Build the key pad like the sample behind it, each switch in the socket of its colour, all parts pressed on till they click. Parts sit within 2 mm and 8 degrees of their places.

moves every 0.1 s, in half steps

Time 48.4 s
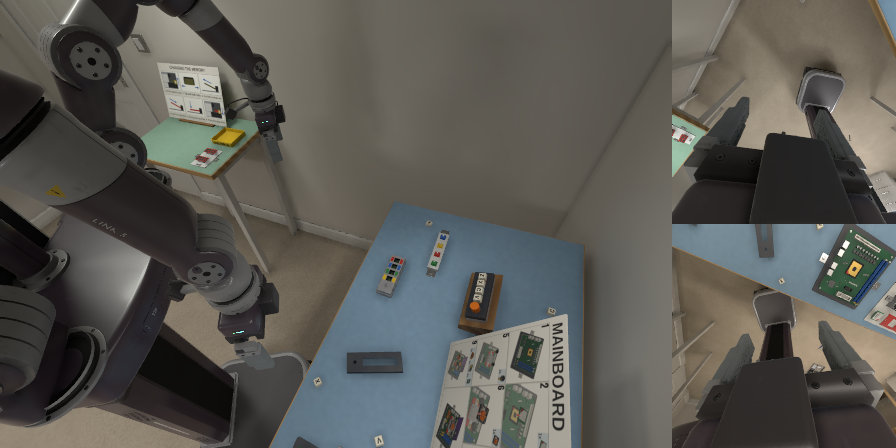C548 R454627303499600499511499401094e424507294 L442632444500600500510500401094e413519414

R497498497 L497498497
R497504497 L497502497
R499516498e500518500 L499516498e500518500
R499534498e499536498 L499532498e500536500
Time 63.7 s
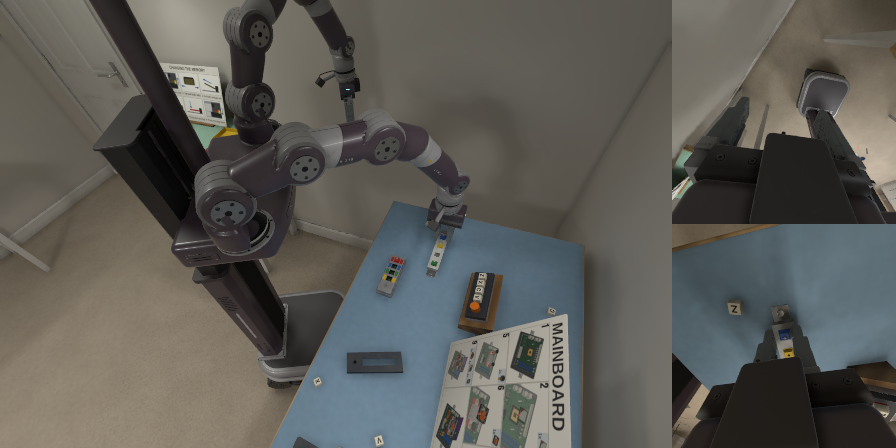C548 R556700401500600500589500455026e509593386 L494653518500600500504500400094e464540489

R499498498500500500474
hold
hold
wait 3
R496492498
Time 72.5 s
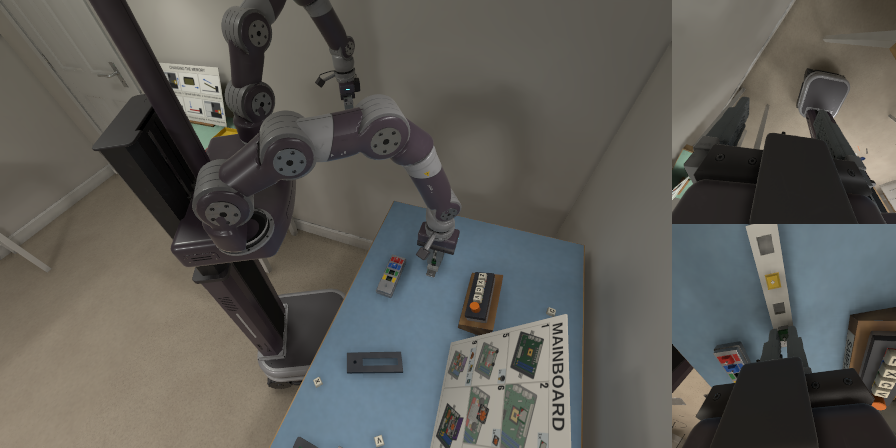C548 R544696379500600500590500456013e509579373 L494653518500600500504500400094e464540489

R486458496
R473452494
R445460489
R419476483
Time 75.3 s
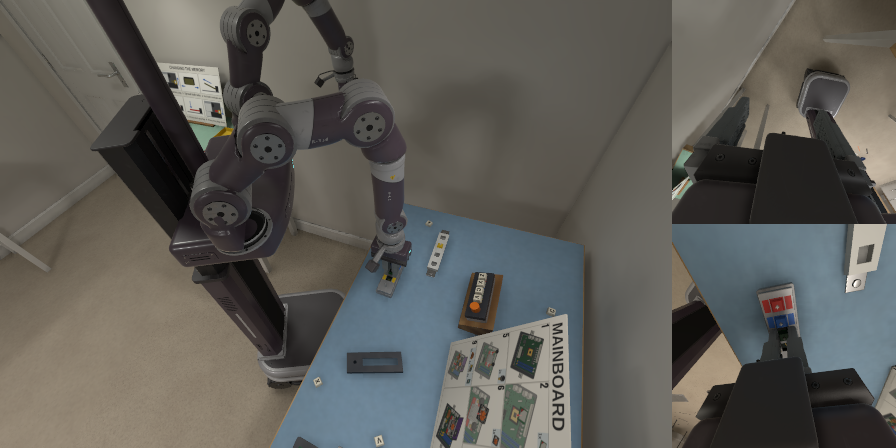C548 R513698373500600500590500456013e503572372 L494653518501600500504500400094e464540489

R499510498
R499504498
R499502498
hold
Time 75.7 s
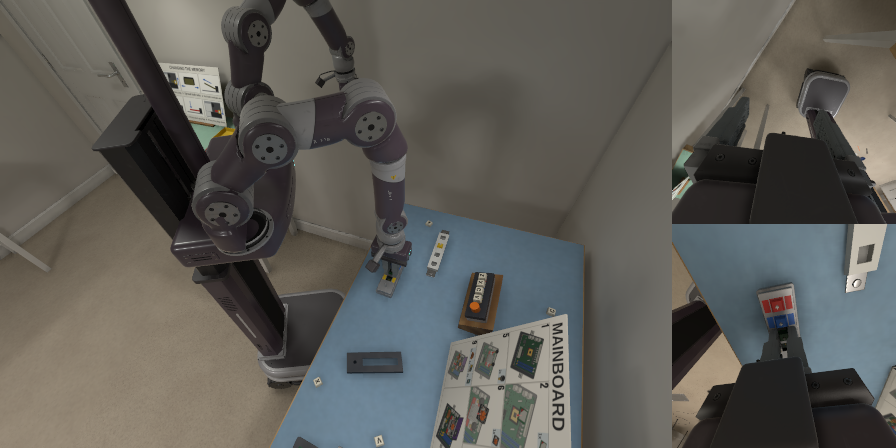C548 R513698373500600500590500456013e503571372 L494653518500600500504500400094e464540489

hold
R499502498502498499513
hold
hold
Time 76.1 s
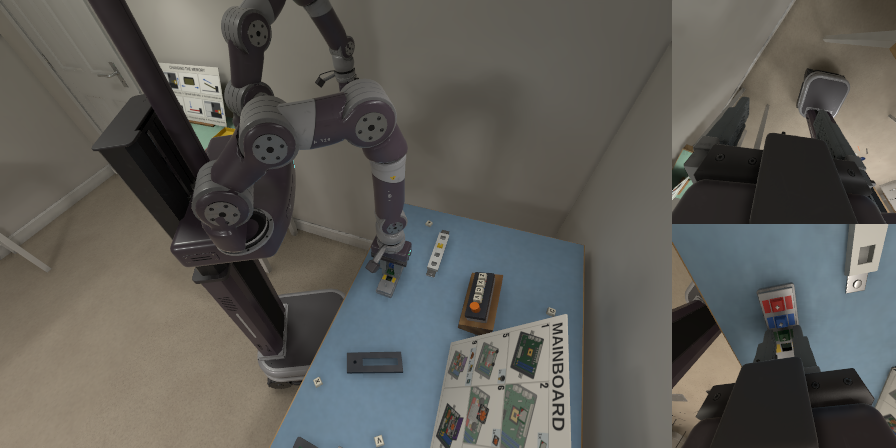C548 R513698373500600500590500456026e503571372 L494653518500600500504500400094e464540489

hold
R497498500
R497492500
R499482498
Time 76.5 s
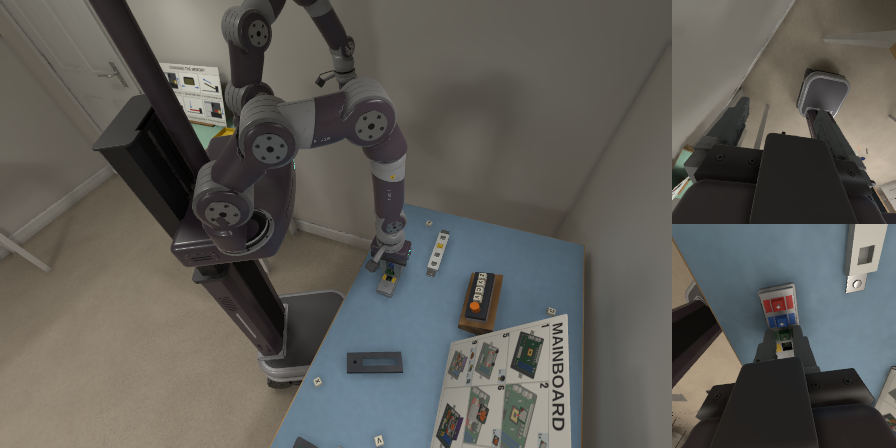C548 R513697373500600500590500456026e503571372 L494653518500600500504500400094e464540489

R499474498
R500468500
R510464505
R527462513
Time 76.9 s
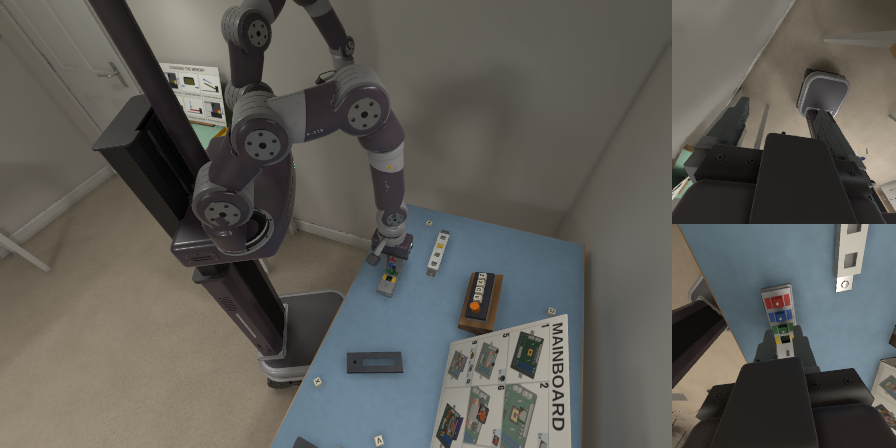C548 R515691374500600500590500456026e501565372 L494653517500600500504500400094e464540489

R552470529
R571484539
R582492545
R583496547500502500500
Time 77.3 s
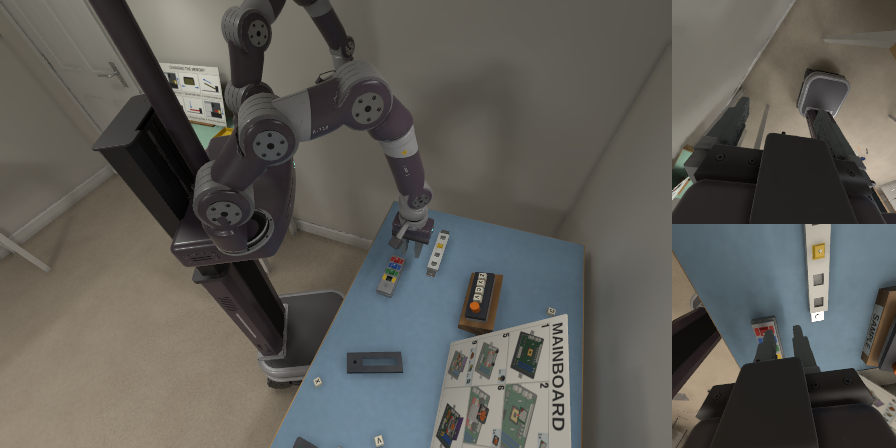C548 R530687382500600500590500456026e502565376 L494653518500600500504500400094e464540489

R583498547
R581502544
R575508540502500499500
R566518536
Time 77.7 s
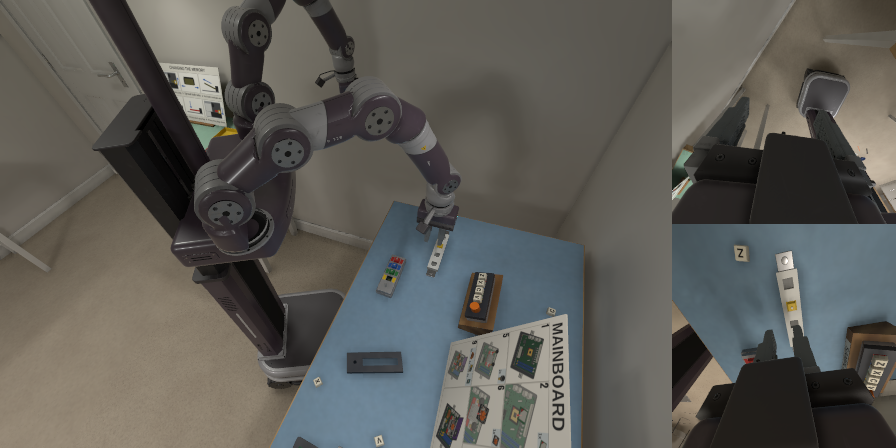C548 R547689392499600499590500455026e506574380 L494653518500600500504500400094e464540489

R541530523
R519540510
R506540500
R500532497
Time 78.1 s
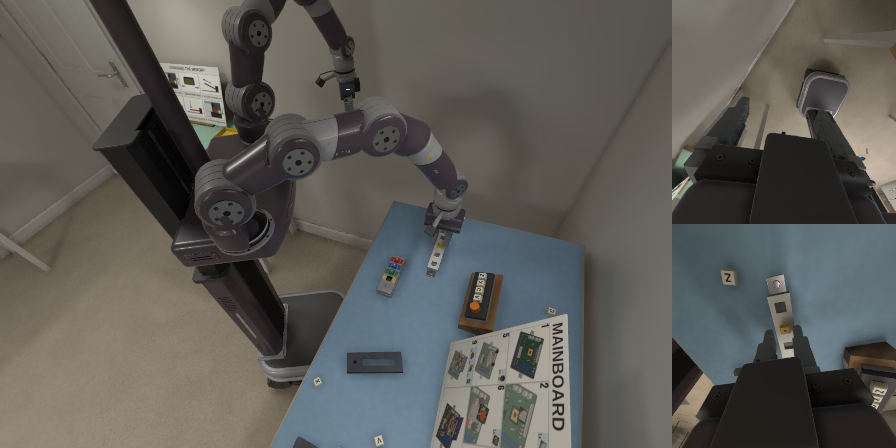C548 R552697394500600500590500456026e508585382 L494653518500600500504500400094e464540489

R499524498
R499518498
R499508498
hold
